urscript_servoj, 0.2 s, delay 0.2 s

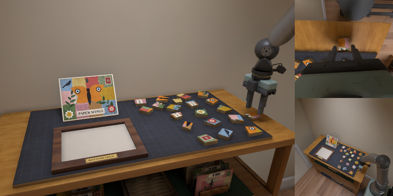R joints -18 10 -48 144 14 31 130, 297 -140 47, 0 0 -100, -12 99 0, 46. Torso joints 471. Base. Camera 942 545 449, -28 -87 -40, -95 30 1
servoj([-0.3066, 0.1708, -0.8464, 2.5073, 0.2504, 0.5329, 2.2739])
rq_move(148)
set_torso([0.471])
set_base([0.000, 0.000, 0.0000])

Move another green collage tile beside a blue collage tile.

servoj([-0.2882, 0.1911, -0.7152, 2.4006, 0.2184, 0.6050, 1.8982])
rq_move(125)
